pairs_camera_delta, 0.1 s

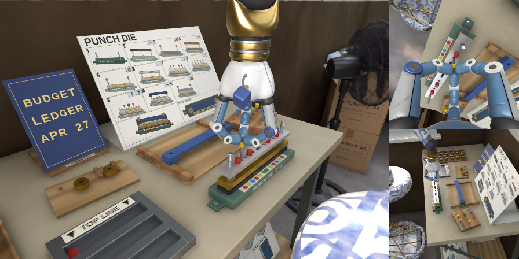R 86 23 450, 2 90 44, -71 -30 64, 5, tips 0 -11 132, 9 5 133, -9 5 133. Base. Camera 1126, -2 -90 -44

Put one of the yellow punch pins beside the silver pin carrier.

position x=+0 y=+4 z=+2 grip=-5 thumb thumb_x=+0 thumb_y=+4 thumb_z=-3 index index_x=-5 index_y=-3 index_z=-4 middle middle_x=+5 middle_y=-3 middle_z=-4 | base forward=+0 left=+0 turn_left=+0.0
